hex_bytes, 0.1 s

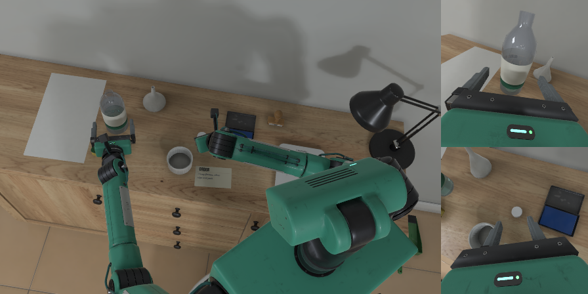R 58 1355 714, -21 82 54, 93 -1 37, 56. L -254 1346 744, -13 27 95, 99 0 14, 110. Camera 1456, 7 89 45, 100 -8 0

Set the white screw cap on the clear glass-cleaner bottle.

7F58128AD8008008007E281180887C800800800000
